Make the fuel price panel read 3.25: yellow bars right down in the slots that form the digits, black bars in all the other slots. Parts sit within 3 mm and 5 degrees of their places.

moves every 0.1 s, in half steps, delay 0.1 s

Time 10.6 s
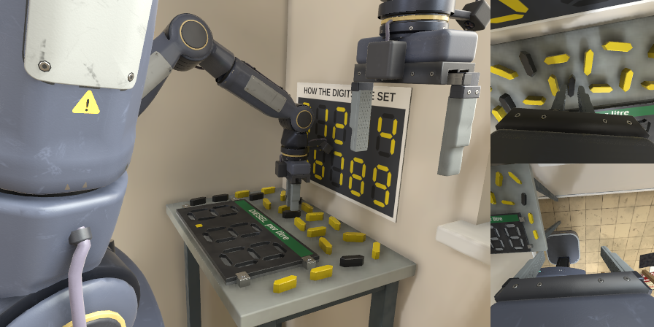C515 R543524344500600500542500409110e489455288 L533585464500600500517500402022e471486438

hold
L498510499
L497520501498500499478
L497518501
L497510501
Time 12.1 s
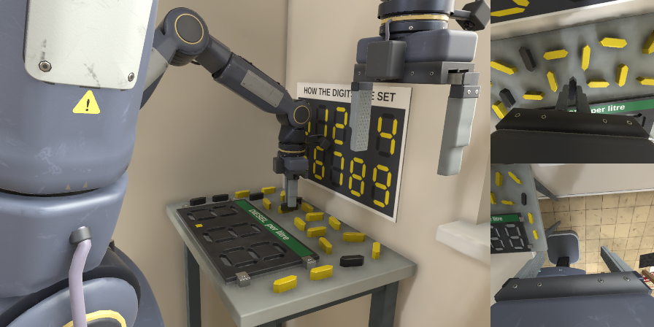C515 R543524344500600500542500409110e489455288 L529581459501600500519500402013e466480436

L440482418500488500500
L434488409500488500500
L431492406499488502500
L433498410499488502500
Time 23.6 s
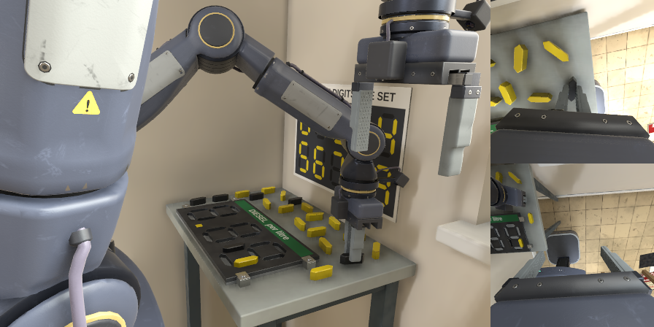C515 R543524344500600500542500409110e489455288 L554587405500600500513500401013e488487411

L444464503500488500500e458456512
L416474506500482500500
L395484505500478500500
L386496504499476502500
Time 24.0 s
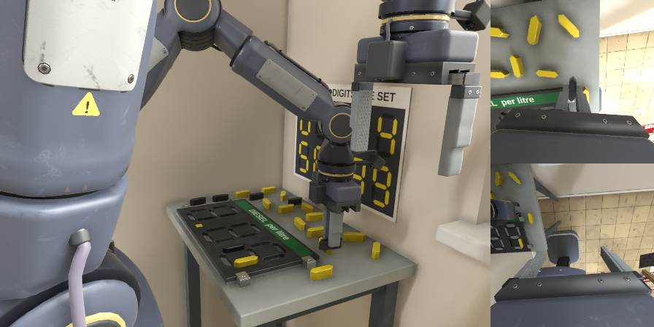C515 R543524344500600500542500409110e489456288 L540580405501600500523500403013e478477413

L388504504499476502500
L405510505499480502500
L430512503500486500500
L461514500502492501500
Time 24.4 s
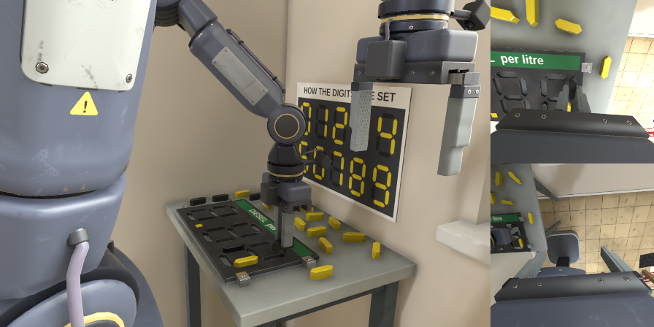C515 R543524344500600500542500409110e489455288 L519581406501600500538499408013e465467414

L486514500
hold
hold
hold
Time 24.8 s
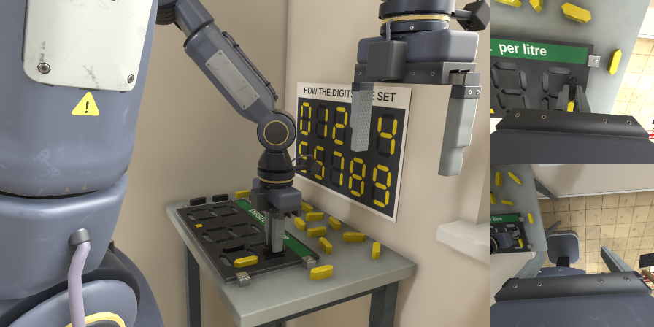C515 R543524344500600500542500409110e489456288 L516584406500600500541500409013e464466413

L498504499
L498510499
L499512502500502500500
L499512502
L498512499
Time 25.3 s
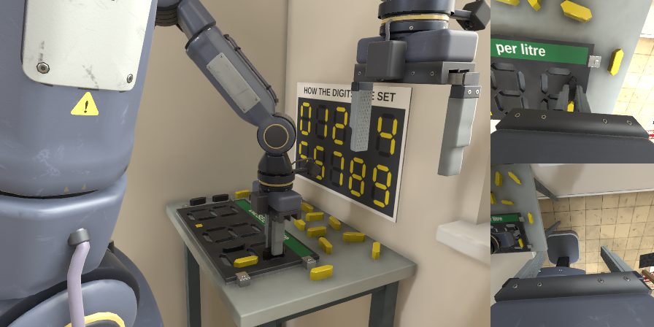C515 R543524344500600500542500409110e489455288 L516586406500600500540500408013e466467414

L498512499500500500510
L499508502500500500509
L497502501
L497500501
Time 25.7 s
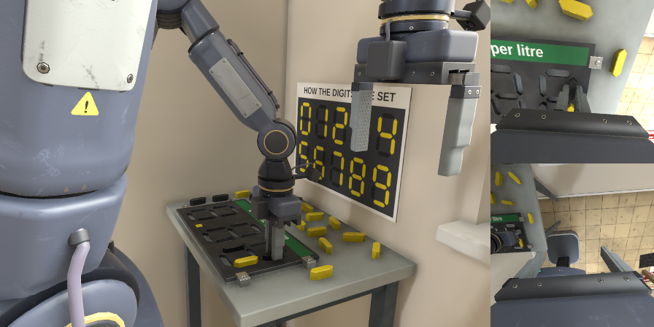C515 R543524344500600500542500409110e489455288 L516588406500600500540500408013e467468413

hold
hold
hold
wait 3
L498484499
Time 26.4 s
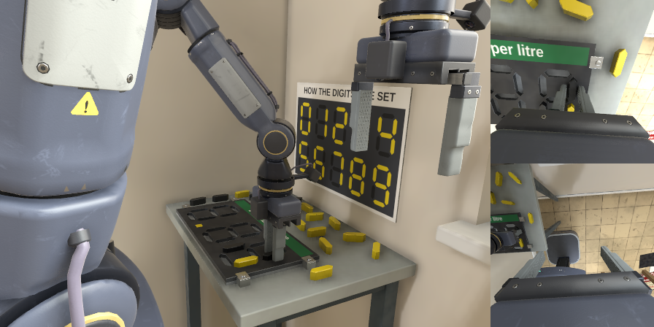C515 R543524344500600500542500409110e489455288 L516588406500600500540500408022e467468413

L502470497
L519472486
L541482475
L566490460
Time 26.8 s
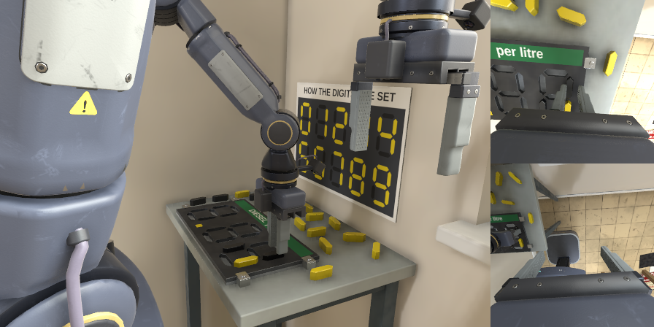C515 R543524344500600500542500409110e489455288 L519583404500600500540500408022e465467413

L578498454500502500500
L570506458
L553510468498502499500
L530512482
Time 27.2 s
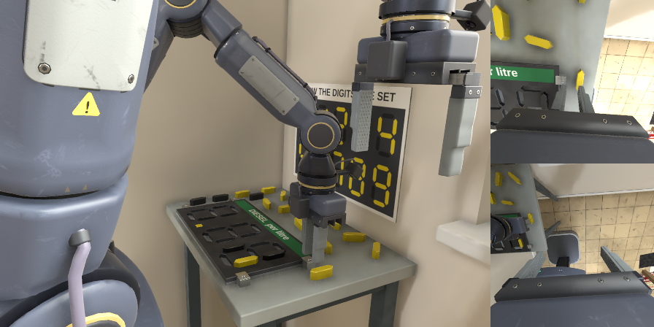C515 R543524344500600500542500409110e489455288 L534584396500600500539500408022e475472407

L509512494
hold
hold
hold
L497512501
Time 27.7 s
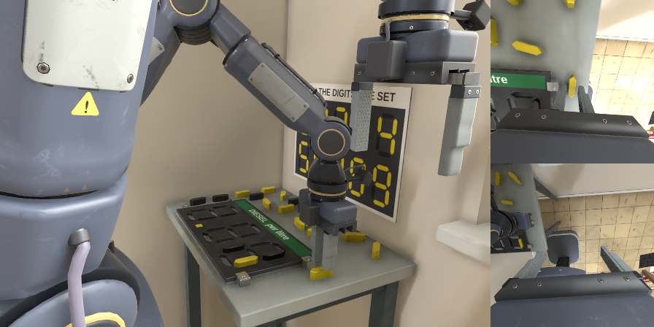C515 R543524344500600500542500409110e489455288 L537586394500600500538500408022e479475406

L497522501500500500478
L497518501
L497508501
L497504501
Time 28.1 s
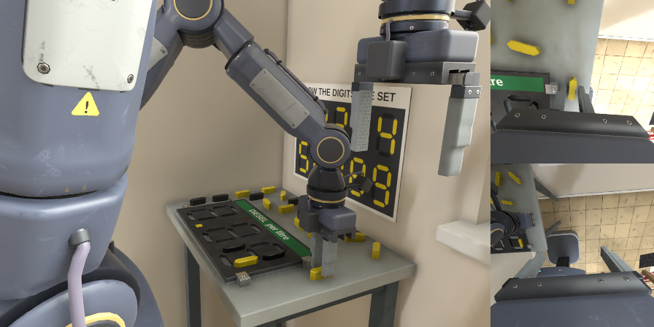C515 R543524344500600500542500409110e489455288 L537589394500600500538500408018e480477406

L497502501
hold
hold
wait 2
L497482501
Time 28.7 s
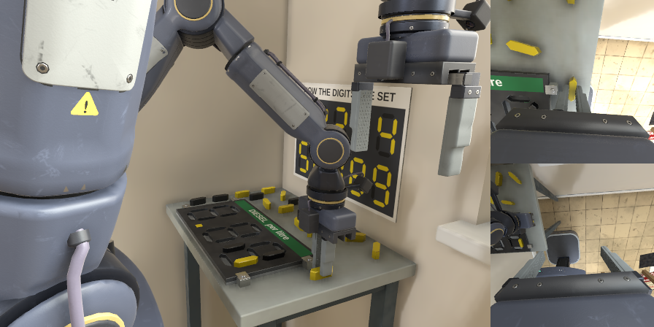C515 R543524344500600500542500409110e489455288 L537589394500600500538500408013e480477406

L493462503
L479454517
L459462535500498500500
L439474557
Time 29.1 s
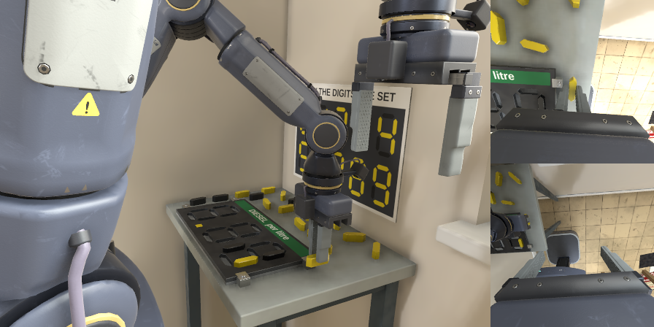C515 R543524344500600500542500409110e489456288 L534582397500600500538500408013e476473407

L424486572
L421498577
L423504573502498501500
L435510560
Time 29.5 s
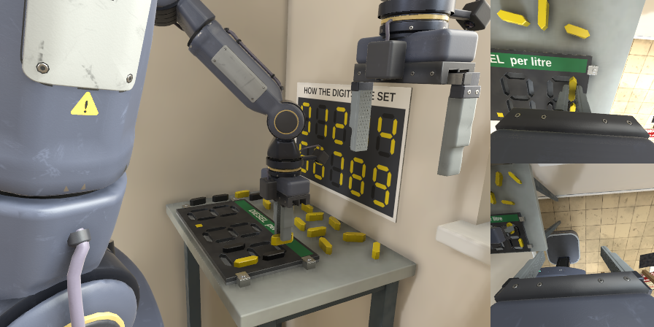C515 R543524344500600500542500409110e489456288 L516580414501600500540500408013e461466417

L450512545500498500500
L471514524
L490512508
L498508499
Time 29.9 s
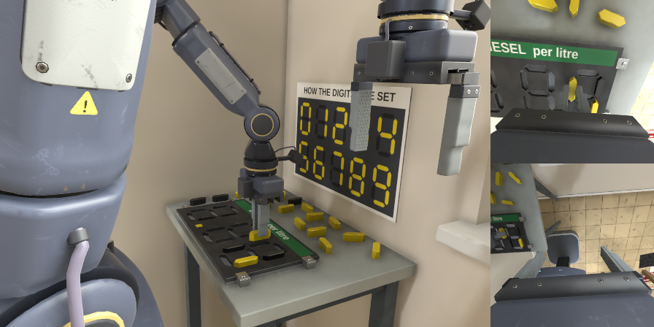C515 R543524344500600500542500409110e489456288 L509583420501600500540499409013e457465420

hold
hold
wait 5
L501504498
L501508498
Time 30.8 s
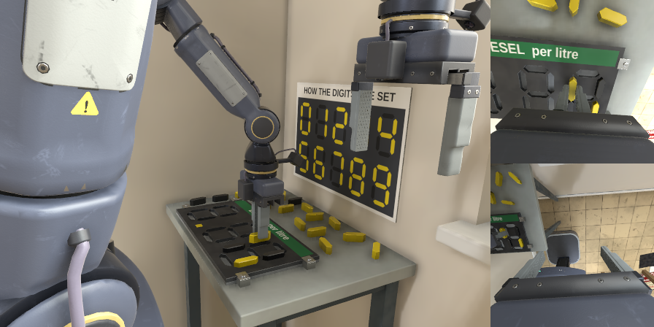C515 R543524344500600500542500409110e489455288 L510584420500600500540500408013e459466420

L498510499
L497512501
L498512499
L498512499500500500510
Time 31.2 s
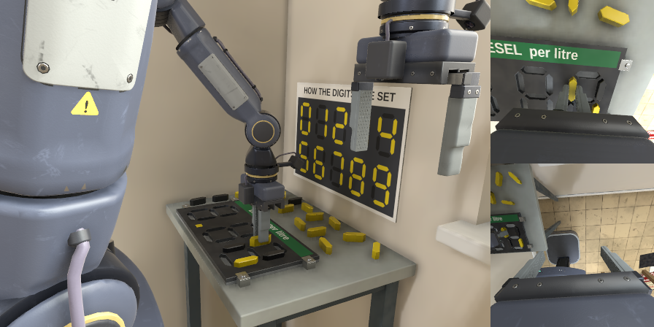C515 R543524344500600500542500409110e489455288 L510586420500600500540500408013e460466420

L498512499
hold
hold
hold
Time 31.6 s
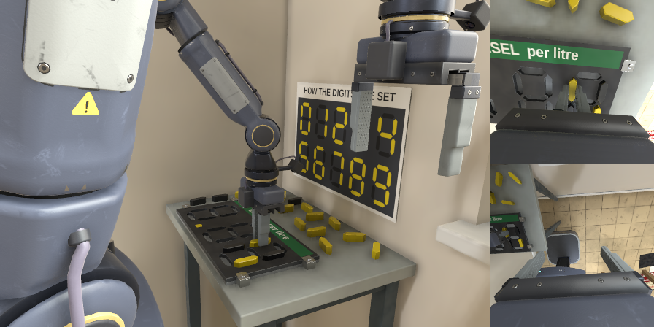C515 R543524344500600500542500409110e489456288 L510588420500600500540500409013e461467420

L498500499
hold
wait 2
L498484499
L502472501
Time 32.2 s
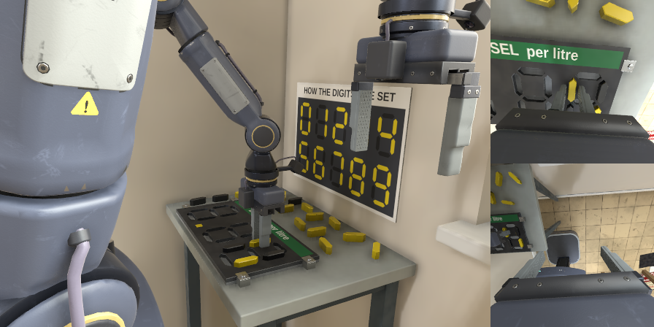C515 R543524344500600500542500409110e489456288 L510588420500600500540500408023e461467420

L525470505501506498500
L555476511504516498500
L588482517504524498500
L607486520505528496500
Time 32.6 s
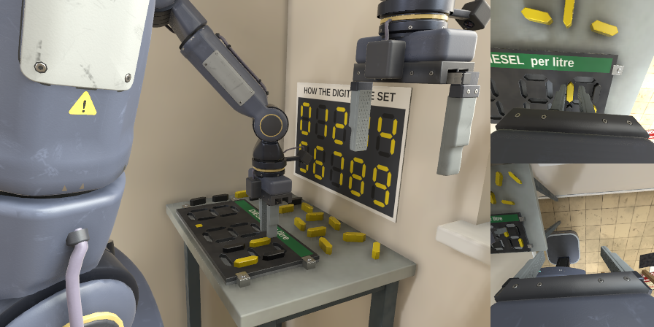C515 R543524344500600500542500409110e489456288 L518582422501600501533501406023e464469420

L618490523505532493500
L618496523505532493500
L618504523505532493500
L613510522505530493500
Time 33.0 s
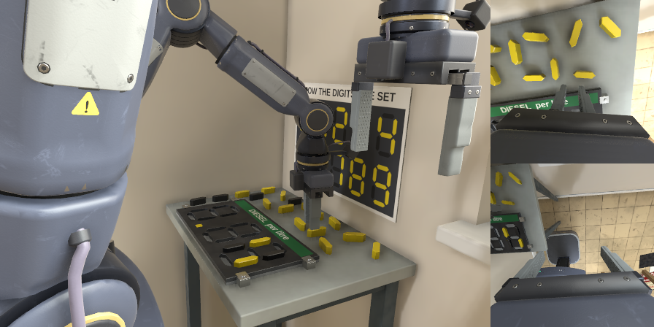C515 R543524344500600500542500409110e489455288 L541580426505600503513503401023e474477422

L594514518503526495500
L570516514503520495500
L536514508501510496500
L511510502
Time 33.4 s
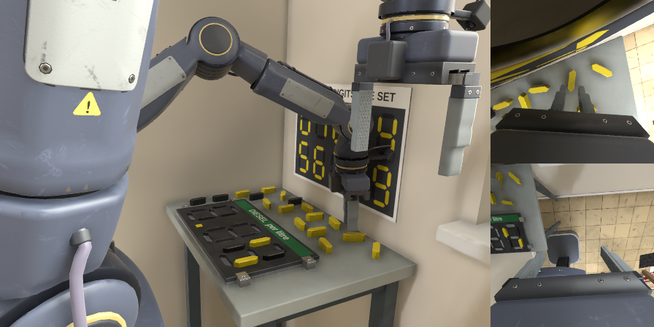C515 R543524344500600500542500409110e489455288 L562583430508600504493505400023e486491422

L500506500
L498502499501500498500
hold
hold
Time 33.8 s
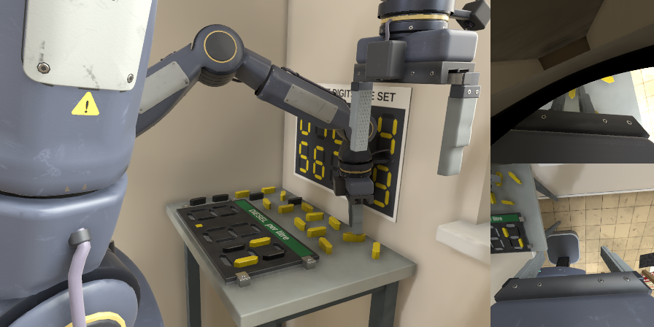C515 R543524344500600500542500409110e489455287 L564585430509599504492505400023e487493422

L496506499
L496516499
L497516501
L497512501
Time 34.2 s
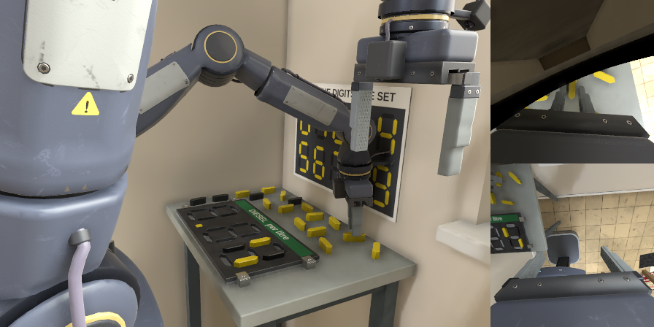C515 R543524344500600500542500409110e489455288 L563587430510599504492505400023e487493422

hold
hold
L498498499500500500477
hold
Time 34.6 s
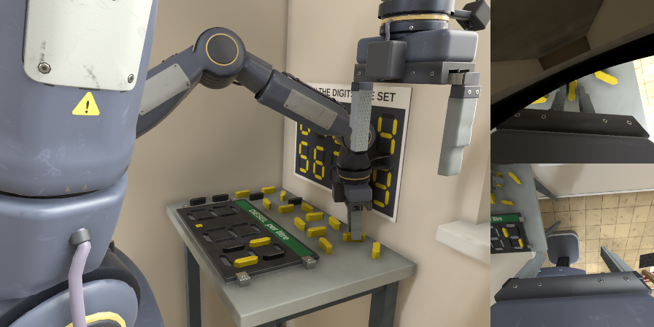C515 R543524344500600500542500409110e489455288 L563589430510599504492505400023e488494423

L498500499
hold
hold
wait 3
L498480499
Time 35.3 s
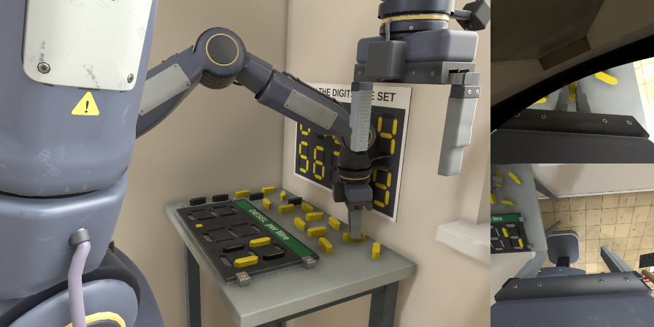C515 R543524344500600500542500409110e489455288 L563589430510599504492505400013e488494422

L493460500500502500500
L470456499500510500500
L441464498498522499500
L408472500497534501500
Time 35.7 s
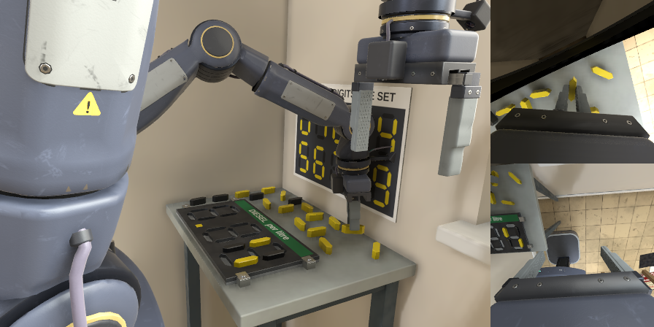C515 R543524344500600500542500409110e489455288 L559582430510599504487505401013e481486424

L385482499497542501500
L376490497499546502500
L374492496499548502500
L374494496498548503500
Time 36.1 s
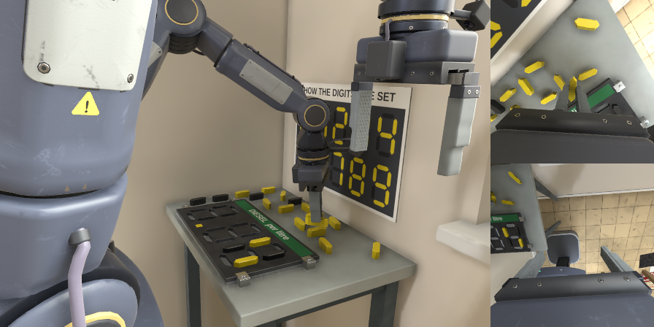C515 R543524344500600500542500409110e489455288 L538579430511599500461504408013e467476429

L376498497498546503500
L373502498498546503500
L374506496498546503500
L377508496499546502500
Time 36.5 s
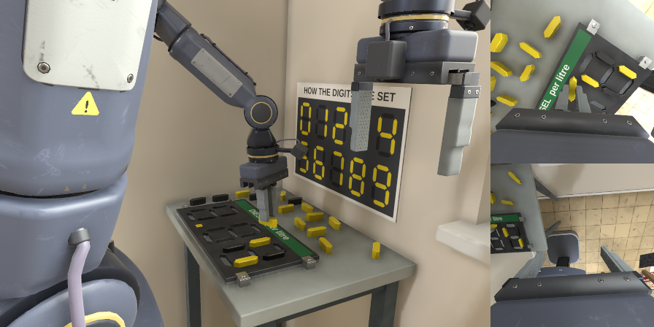C515 R543524344500600500542500409110e489456288 L511578429508600495431502428013e448468434

L379510497499546502500
L402510498498538503500
L423510498498528503500
L460512499499514502500
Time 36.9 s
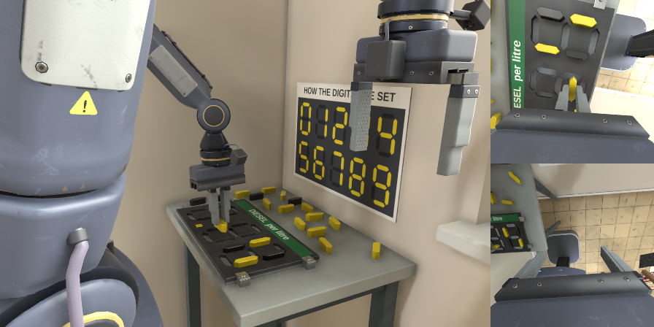C515 R543524344500600500542500409110e489456288 L486581429505600492411501454013e432463433

L487514498
L498508499502502501500
hold
hold
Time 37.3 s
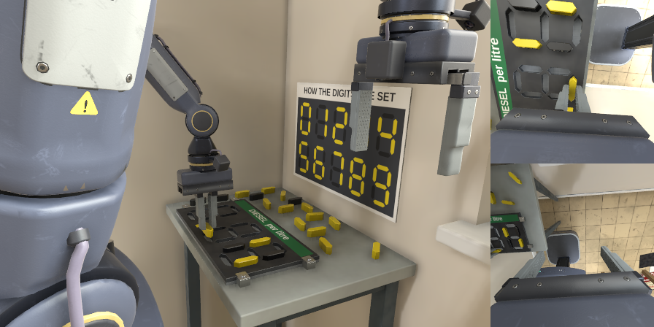C515 R543524344500600500542500409110e489456288 L481583429503600491408500460013e430464434

L498500499503498492500
L498500499505498486500
L498504499
L498508499
